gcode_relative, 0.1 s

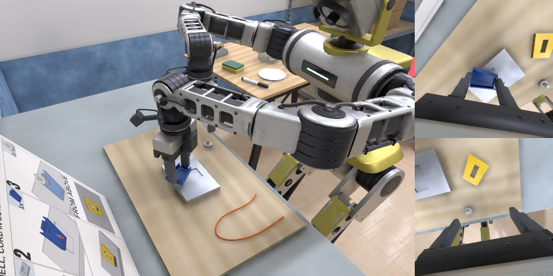R 362 -157 83, 0 0 -100, 8 -100 0, 110. L 493 0 64, 0 0 -100, -79 -62 0, 53. Base. Camera 667 510 555, -35 -72 -60, -90 44 -1

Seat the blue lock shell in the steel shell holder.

T2 G91 G1 X-7.4 Y-1.6 Z-1.0 A-0.1 B-0.1 C-9.3 S42.8
